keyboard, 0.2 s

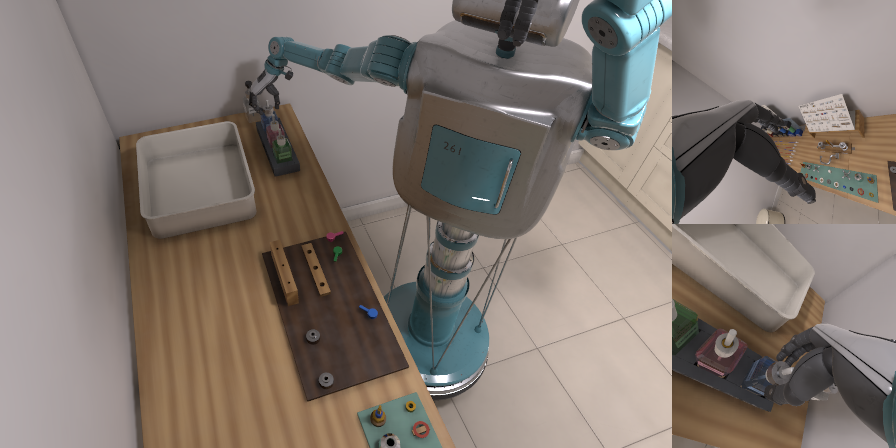R -237 1010 1440, 18 98 3, -97 18 -16, 41, tips 15 19 124, 24 75 125, 6 75 125. L 214 266 556, -9 98 -16, 46 19 87, 96, tips 15 12 123, 21 -106 124, 4 -106 125. Base. Camera 1133, 0 75 66, 100 0 0

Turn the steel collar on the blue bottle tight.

R> a1 r1 w1 q1 x10 thumb -1 5 0 index 0 -5 0 middle 0 -5 0
